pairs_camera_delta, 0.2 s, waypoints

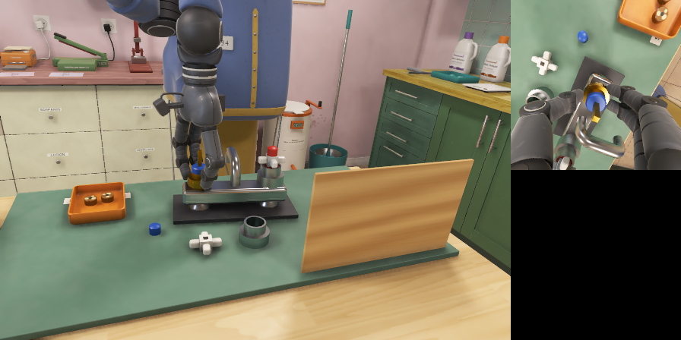R -110 7 730, -7 91 41, -55 -37 75, 37, tips 0 -32 176, 15 27 178, -15 29 178. Base. Camera 410, 6 -91 -41

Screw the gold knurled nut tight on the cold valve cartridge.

position x=+0 y=+0 z=+1 rotation rx=+0.0 ry=+1.1 rz=+0.6 grip=-14 thumb thumb_x=+0 thumb_y=+2 thumb_z=+0 index index_x=+0 index_y=-1 index_z=+0 middle middle_x=+0 middle_y=-1 middle_z=+0 | base forward=+0 left=+0 turn_left=+0.0
